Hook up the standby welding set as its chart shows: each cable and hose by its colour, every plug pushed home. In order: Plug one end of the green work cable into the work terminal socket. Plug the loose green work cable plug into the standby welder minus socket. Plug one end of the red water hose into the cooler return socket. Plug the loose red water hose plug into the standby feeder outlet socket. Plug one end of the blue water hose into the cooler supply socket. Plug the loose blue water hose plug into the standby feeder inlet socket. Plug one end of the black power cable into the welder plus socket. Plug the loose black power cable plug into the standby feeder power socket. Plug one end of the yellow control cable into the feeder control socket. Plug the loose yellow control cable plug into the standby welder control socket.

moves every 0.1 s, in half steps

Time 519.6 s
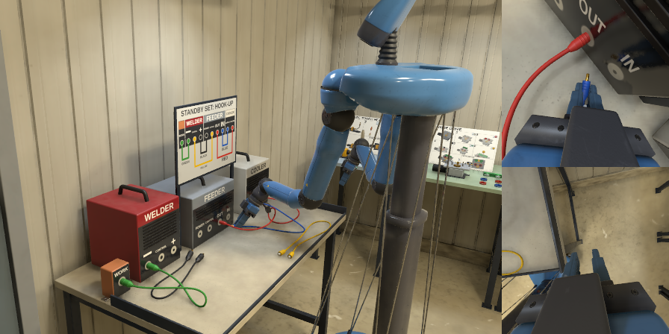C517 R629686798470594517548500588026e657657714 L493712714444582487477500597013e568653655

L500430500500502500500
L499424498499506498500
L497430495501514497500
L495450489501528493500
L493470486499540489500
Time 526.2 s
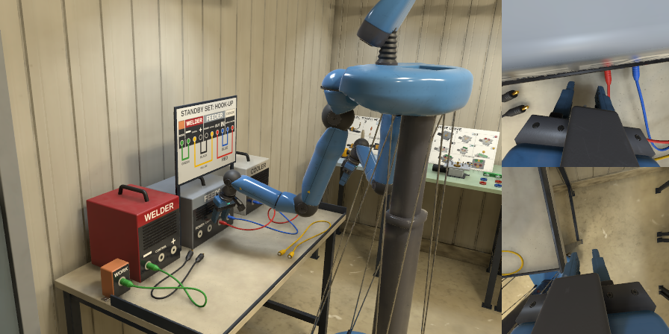C517 R629686798470594517548500588026e657657714 L472695686475592531577499564041e560654639

L442500393499536503500
L442498393500534500500
L442498393500534500500
L442504395498534501500
L448508401498532501500
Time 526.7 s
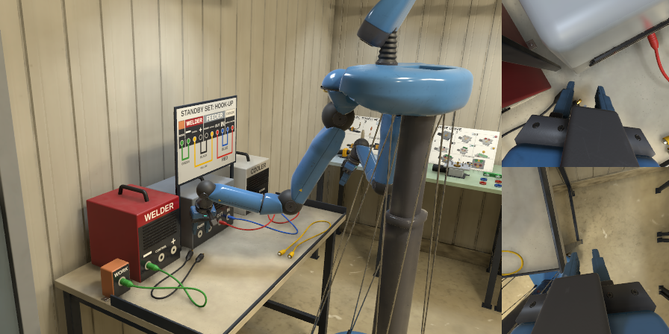C517 R629686799470594517548500588026e657657714 L457695659485591538593500538041e543648632

L460524424500524500500
L475542450500516500500
L487542475498508501500
L496532493
L502518499
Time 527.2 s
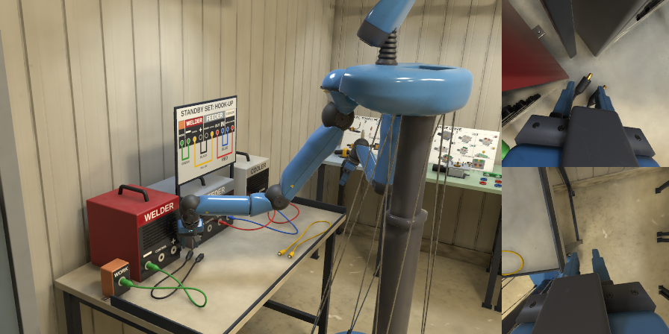C517 R629686798470594517548500588026e657657714 L449704644492591540598499521041e533643627

hold
hold
hold
L497502504511508504500
L496506506521518505500
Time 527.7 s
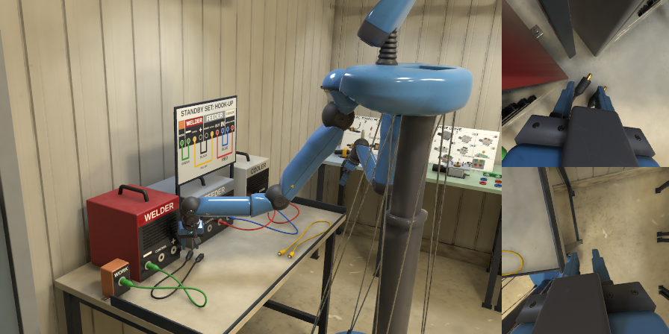C517 R629686799470594517548500588026e657657714 L449705644491591541598500521041e533642626

L496516504526522503500
L496528504526522503500
L499536503516512501500
L500538500
L500530500
